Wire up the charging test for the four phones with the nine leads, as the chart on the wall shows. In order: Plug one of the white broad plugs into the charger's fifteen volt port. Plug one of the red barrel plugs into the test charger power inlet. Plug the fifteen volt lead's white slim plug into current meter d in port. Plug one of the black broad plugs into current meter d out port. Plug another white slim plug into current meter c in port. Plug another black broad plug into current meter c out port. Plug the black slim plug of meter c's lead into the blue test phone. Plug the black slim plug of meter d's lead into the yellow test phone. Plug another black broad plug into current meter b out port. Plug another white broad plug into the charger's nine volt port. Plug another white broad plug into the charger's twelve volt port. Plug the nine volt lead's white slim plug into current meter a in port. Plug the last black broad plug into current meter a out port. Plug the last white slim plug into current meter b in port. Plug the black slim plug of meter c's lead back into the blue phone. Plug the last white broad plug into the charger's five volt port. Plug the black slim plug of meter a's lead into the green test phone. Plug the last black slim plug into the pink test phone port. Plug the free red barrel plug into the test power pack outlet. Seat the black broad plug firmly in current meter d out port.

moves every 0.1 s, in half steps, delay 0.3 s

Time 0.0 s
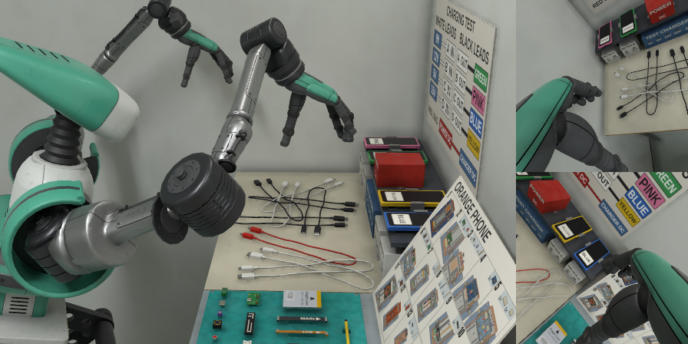C521 R525597536500600501595500531096t515488623i521606624m504606625r487607622l472604602e478593459 L465597652499600501405499469096t515512623i521394624m504394625r487393622l472396602e381604660

hold
E496490
E486464
E474432
E463405
E460396
E464409
E476439
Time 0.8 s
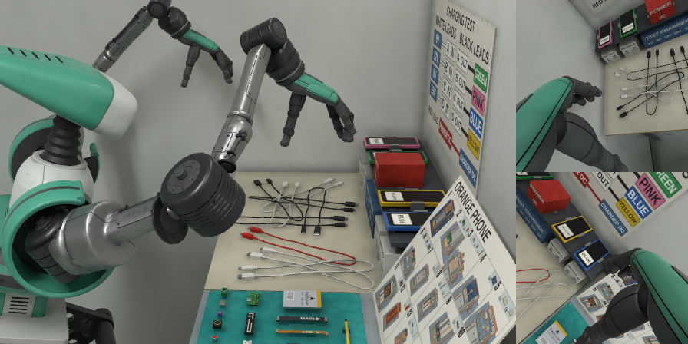C521 R525597536500600501595500531096t515488623i521606624m504606625r487607622l472604602e478593459 L465597652499600501405499469096t515512623i521394624m504394625r487393622l472396602e381604660

hold
hold
hold
hold
hold
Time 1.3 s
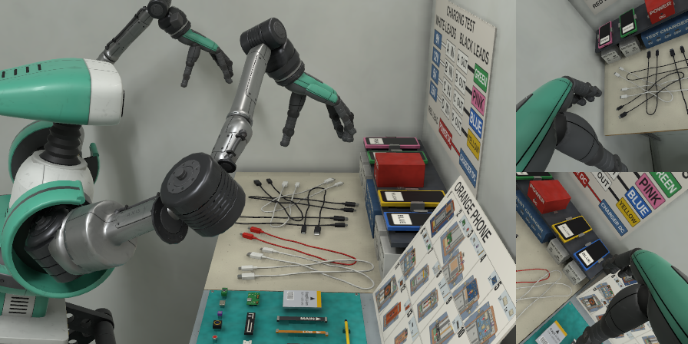C521 R525597536500600501595500531096t515488623i521606624m504606625r487607622l472604602e478593459 L465597652499600501405499469096t515512623i521394624m504394625r487393622l472396602e381604660

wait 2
Li499500500m500505500r500501500
Li497500500m500529496r500518501l500505503
Li496500500m501554477r500547490l503533506
Li495500500m502553460r502563461l507560489
Lm502533455r503546449l507558460
Lm501511470r502520460l503531454
Ll501506468
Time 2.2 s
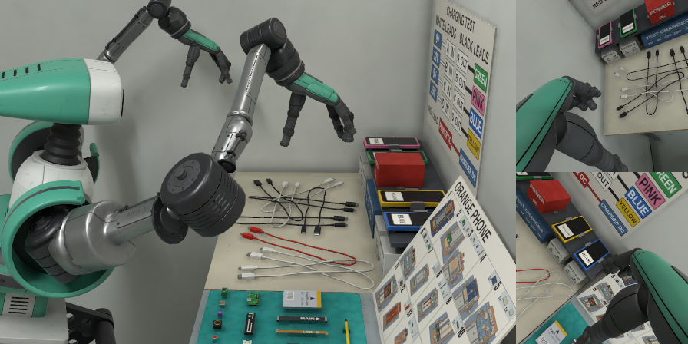C521 R525597536500600501595500531096t515488623i521606624m504606625r487607622l472604602e478593459 L465597652499600501405499469088t515512623i518394624m504424620r487414622l472405607e381604660

Ll500500491
Lr500500495l500500496
hold
Ri499500500m500490500r500497501 Lr500500498
Ri497500500m500466493r500476499l501488505 Lr500500498
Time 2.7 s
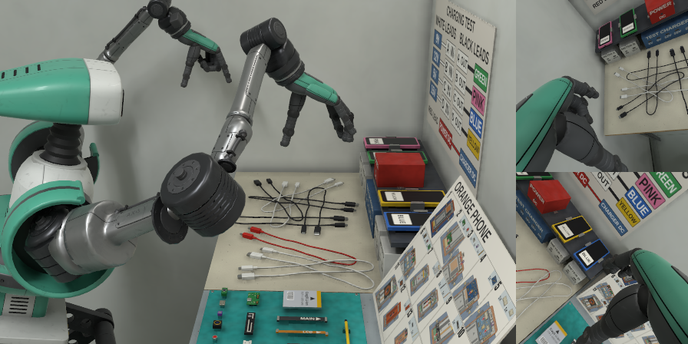C521 R525597536500600501595500531096t515488623i521606624m504606625r487607622l472604602e478593459 L465597652499600501405499469072t515512623i515395624m506456575r490460571l478461562e381604660

Ri495500500m501445471r501442481l505457504
Ri495500500m502450457r502439455l507437481
Rm501472461r502461450l505449457
Rl503476457
Rm501498492r501499488
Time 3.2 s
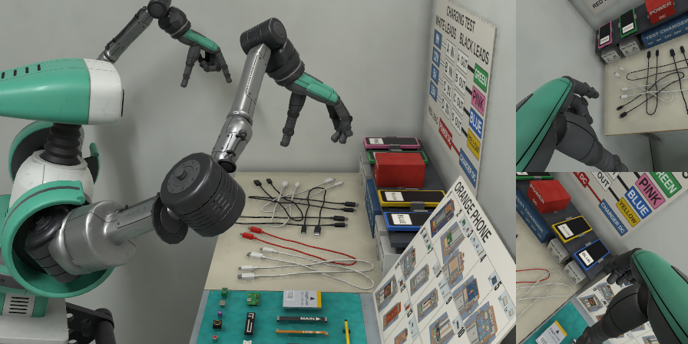C521 R525597536500600501595500531085t515488623i518605624m505572617r487579620l473589608e478593459 L465597652499600501405499469072t515512623i515395624m506456575r490460566l478461560e381604660

Rm501499494l500501491
Rr501500498
R498494499m500500497r500500498l500501497 L498494499
R496478499r500500496e501492504 L496480499e510496501
R494460498501500498500e498478506 L494462498501500498500e514486503
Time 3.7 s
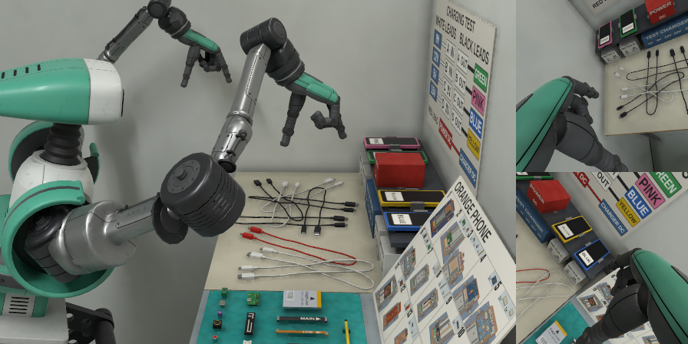C521 R525597536500600501595500531071t515488623i515605624m506543577r490540570l479538563e478593459 L465597652499600501405499469072t515512623i515395624m506456575r490460566l478461560e381604660

R494448498e492462504 L494450498e513470500
R494444498e491454508 L494444498e512462496
R496446499e491454508 L498446499e515462494
R502454501e490456505 L502454501e510462495
R504458501e489456503 L504458499e506462496
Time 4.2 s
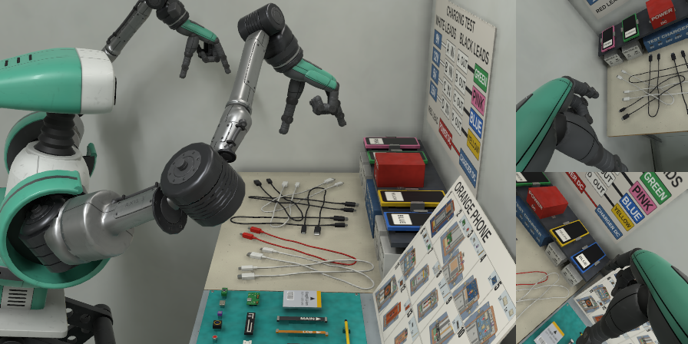C521 R524590536501600501595499531071t515488623i515605624m506543574r490540566l478539560e477588460 L465590652500600501405501469072t515512623i515395624m506456575r490460566l478461560e384601660

R502460501e489456503 L502460501e504462495
R500460500e489458503 L500460500e506466494
R500466500e491464503 L500468500e508472496
R504472501e495470503 L504472501e510478495
R506476502e494470500 L506476500499500502500e508478494
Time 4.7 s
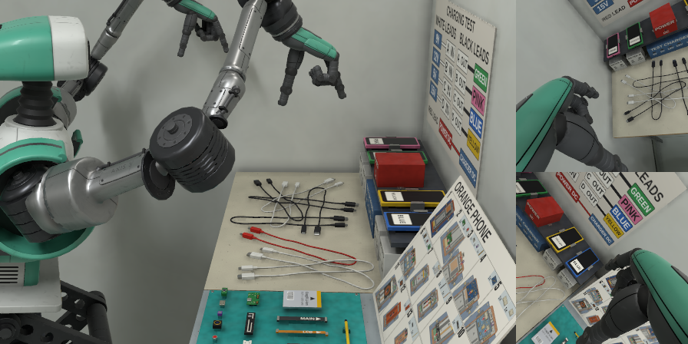C521 R524576536500600501595499531071t515488623i515605624m506543574r490540566l478539560e474576462 L465577652500600501405500469072t515512623i515395624m506456575r490460566l478461560e386590658

R504486501e496478499 L504486501e510488495
R502500501499500502500 L502498501e511504497
Le509508499
hold
hold
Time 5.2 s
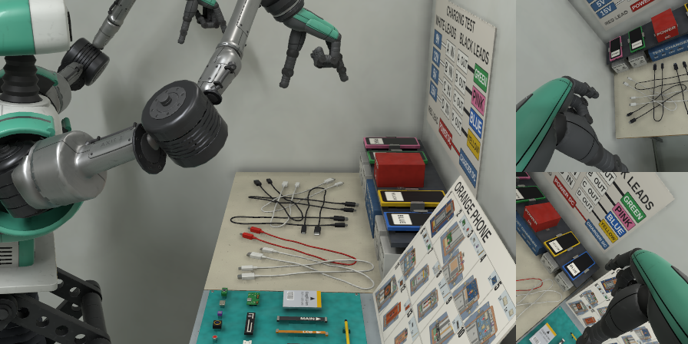C521 R525569536500600501595499531071t515488623i515605624m506543574r490540566l478539560e472567463 L465569652499600501405500469072t515512623i515395624m506456575r490460566l478461560e389584657

hold
hold
B502502493
B508508480
B515514464
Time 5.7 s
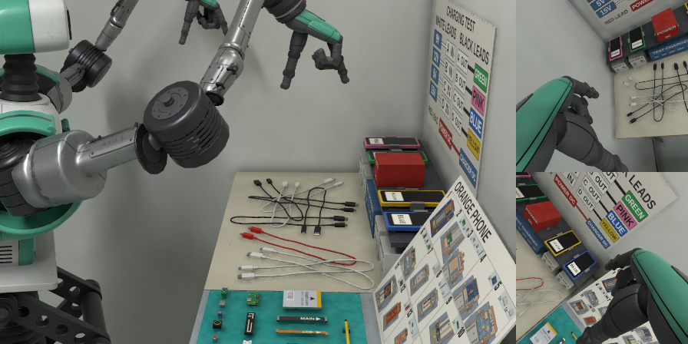C521 R525570536499600500595500531071t515488623i515605624m506543574r490540566l478539560e473568463 L466570652499600501405500469072t515512623i515395624m506456575r490460566l478461560e390585657

B521518449
B525522438
B528524432
B528524431
L498498498 B527523434
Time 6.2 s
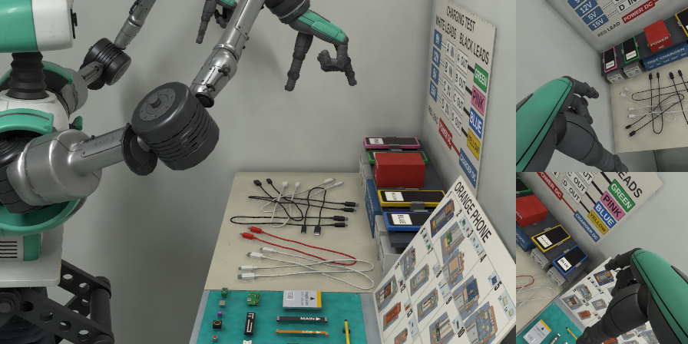C521 R528570528500600500598500521071t515488623i515605624m506543574r490540566l478539560e470568460 L481570649500600501402500478072t515512623i515395624m506456575r490460566l478461560e406585662

B523521441
B519517453
B512512469
B506505486
hold
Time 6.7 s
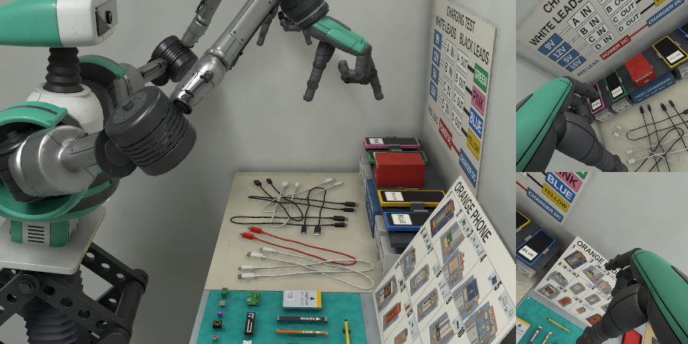C521 R535570507500600501600500497071t515488623i515605624m506543574r490540566l478539560e461568456 L518570636499600501400499502072t515512623i515395624m506456575r490460566l478461560e447585666

hold
hold
hold
hold
hold
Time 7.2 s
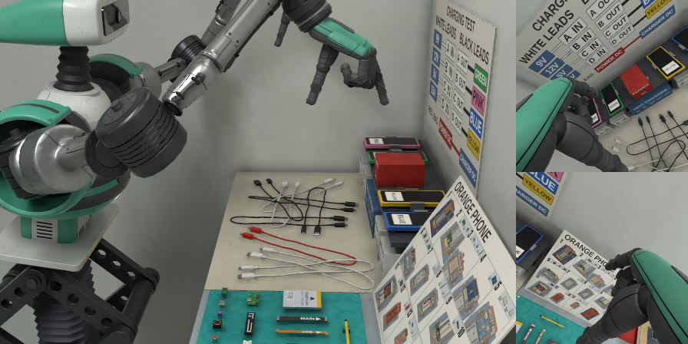C521 R535570502500600501600500491071t515488623i515605624m506543574r490540566l478539560e459568455 L525570631500600501400500508072t515512623i515395624m506456575r490460566l478461560e457585666

hold
hold
hold
hold
hold
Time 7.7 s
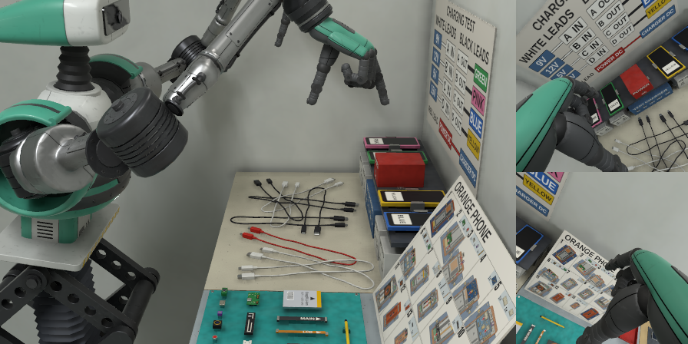C521 R535570502500600501600500491071t515488623i515605624m506543574r490540566l478539560e459568455 L525570632500600501400500508072t515512623i515395624m506456575r490460566l478461560e457585666

E502502
E516518
E542546
E573580
E600610
E616627
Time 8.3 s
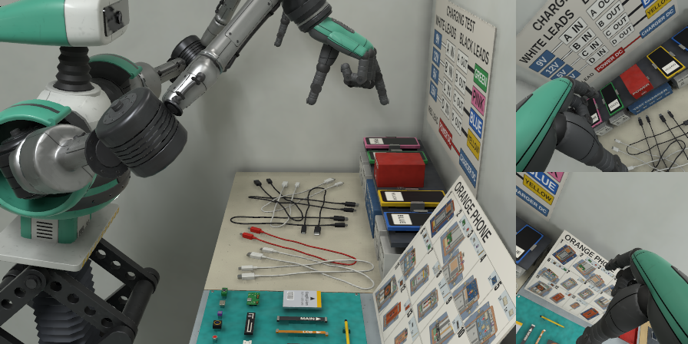C521 R535570502500600501600500491071t515488623i515605624m506543574r490540566l478539560e459568455 L525570632500600501400500508072t515512623i515395624m506456575r490460566l478461560e457585666

E618629
E605615
E578587
E546551
hold
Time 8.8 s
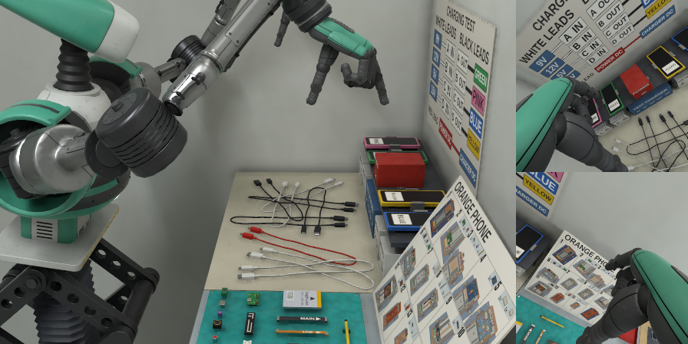C521 R535570502500600501600500491071t515488623i515605624m506543574r490540566l478539560e459568455 L525570632500600501400500508072t515512623i515395624m506456575r490460566l478461560e457585666

hold
hold
hold
hold
hold
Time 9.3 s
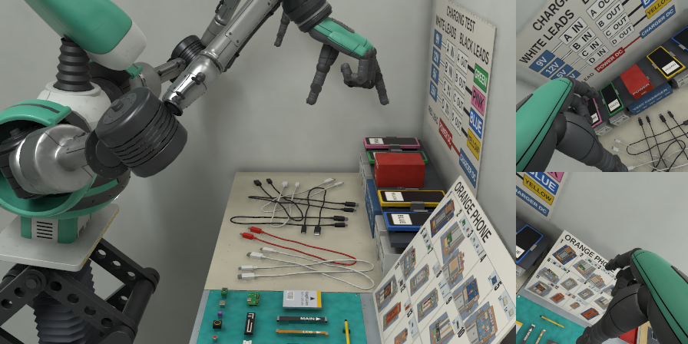C521 R535570502500600501600500491071t515488623i515605624m506543574r490540566l478539560e459568455 L525570632500600501400500508072t515512623i515395624m506456575r490460566l478461560e457585666

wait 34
L493520478497512500500t500498501i500506502
L484542454493524502500t500493502i500513502
L479562435492532503500t500488501i500516498
L476574424490538505500t500487501i500512496
L474578417489542507500t500490500i500509489
L473578414488542508500i501511484
L473580414488542508500t500498497i501511487
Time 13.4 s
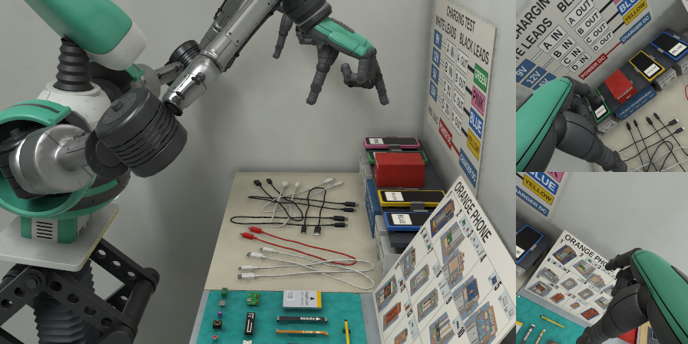C521 R535570502500600501600500491071t515488623i515605624m506543574r490540566l478539560e459568455 L522578623498600498403499523059t515507625i515408626m506456575r490460566l478461560e455590668

L473582414489544509500t500495493i501510493e497528500
L473580414491544508500t501490485i501510499
L473580414492542509500t501489484i502512500
L475582413492542512500t501490488i501505500
L475582413492542512500t501491494i501506499
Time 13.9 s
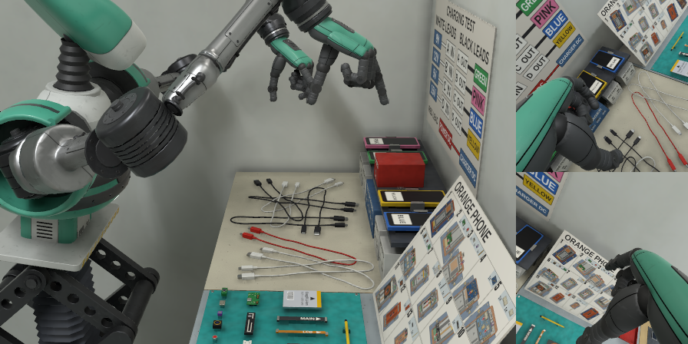C521 R535570502500600501600500491071t515488623i515605624m506543574r490540566l478539560e459568455 L515599601489599491419496558039t515494623i516425608m506456575r490460566l478461560e453598669

L475582413494542510500t501490498i500503500
L473580414497542510500t501489500
L475582415497540510500
L475588421497536510500t499501500i500503499l501500500
L479598435498530509500t500496497i501509496m500500497r500499498l501500498e522542456
